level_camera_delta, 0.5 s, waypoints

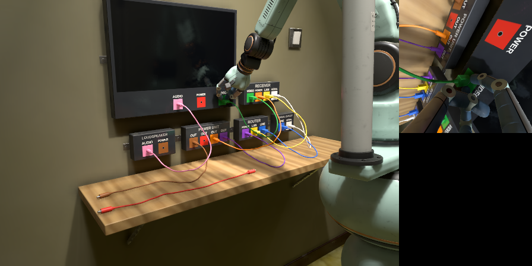R 99 123 1152, -38 73 57, -38 -68 63, 27, tips 0 28 102, 13 11 147, -17 11 148. Base. Camera 1171, 0 22 98, 100 1 0

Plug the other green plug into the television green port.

R498500505500500500527t500500500i520518500m488513501 B500500500
